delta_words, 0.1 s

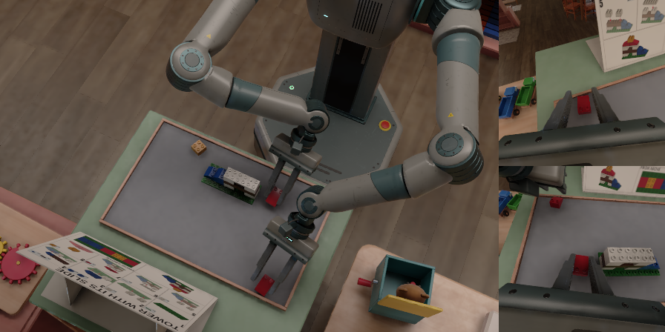R 87 1539 627, -36 76 -54, -83 0 56, 30. L 57 1526 384, -44 68 -58, -80 0 60, 46. Base. Camera 2365, 1 91 42, 100 -1 0

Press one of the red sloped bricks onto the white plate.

R left 4 up 44 away 1 ccw 6 close 10 L right 0 B500500500
